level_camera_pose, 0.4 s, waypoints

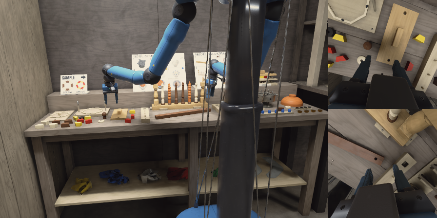R 323 363 1592, -8 99 6, 54 0 84, 53. L -357 355 1455, -6 96 27, 98 0 22, 57. Base. Camera 478, -1 27 96, 100 3 0
R581591648492599506554500584053 L411589614494596527598500522057 B500500500

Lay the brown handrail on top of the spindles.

R559598639488599500512502599053 L395607602491595530596500527057
